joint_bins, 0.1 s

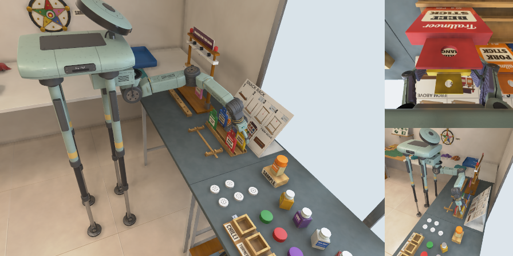R joints 4 101 92 82 103 88 95, 738 -420 885, 42 -1 -91, 2 100 0, 90. Torso joints 615. Base. Camera -60 -1222 1772, 39 68 -62, 90 -44 9

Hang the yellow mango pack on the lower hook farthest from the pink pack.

127 128 128 128 128 127 129 157 128 128 128 128
